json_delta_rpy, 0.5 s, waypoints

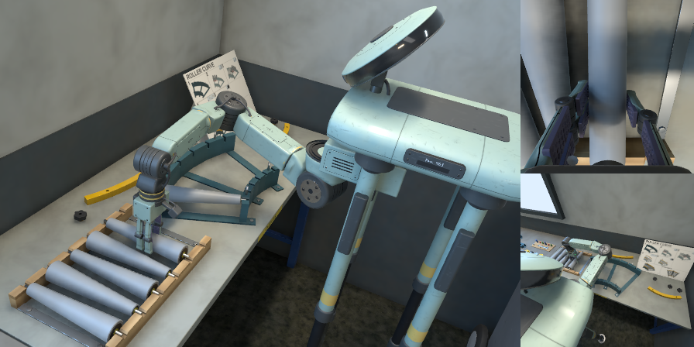R 586 293 832, 0 0 -100, 0 -100 0, 43. Base. Camera 33 1082 1668, 28 -80 -53, -90 -41 14

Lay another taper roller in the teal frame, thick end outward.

{"arm": {"position": {"x": 2.0, "y": -31.5, "z": 101.4}, "rotation": {"roll": -0.3, "pitch": 0.3, "yaw": -17.1}, "grip": 0.27}}
